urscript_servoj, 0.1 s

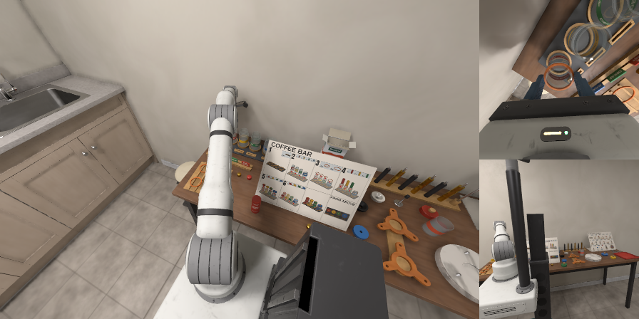R joints 67 66 43 0 71 67, 352 -684 122, 0 0 -100, -72 70 -1, 60. Torso joints 476. Base. Head -66 47. Camera -44 77 757, 28 -62 -73, -91 -41 0
servoj([1.1678, 1.1450, 0.7484, 0.0016, 1.2426, 1.1760])
rq_move(117)
set_torso([0.476])
set_base([0.000, 0.000, 0.0000])
set_head([-1.1488, 0.8198])

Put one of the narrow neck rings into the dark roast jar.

servoj([1.1678, 1.1465, 0.7504, 0.0017, 1.2387, 1.1760])
rq_move(140)
set_base([0.000, 0.000, -0.0001])
set_head([-1.1475, 0.8198])
